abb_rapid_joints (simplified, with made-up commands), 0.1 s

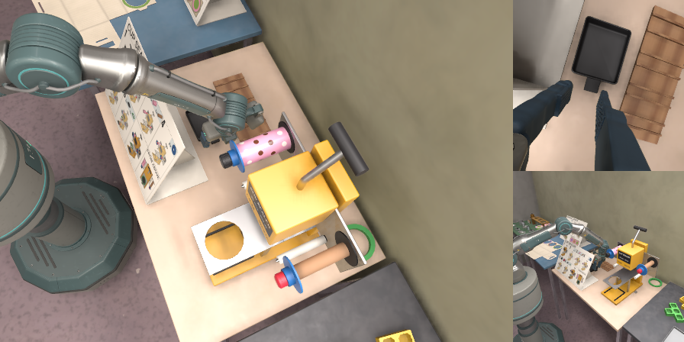R joints 29 65 66 18 56 60, 648 -273 819, 4 27 -96, 98 -18 -1, 43. Torso joints 210. Base. Camera 394 -692 1763, 27 26 -93, 80 -59 7
MoveAbsJ [29.3,64.5,66.3,18.3,56.2,60.0], v10, fine, tool0;
g_MoveTo 42.7;
Set_torso [210.0];
Set_base [0.0,0.0,0.0];

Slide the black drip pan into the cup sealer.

MoveAbsJ [29.0,65.2,66.1,18.5,55.6,60.0], v30, fine, tool0;
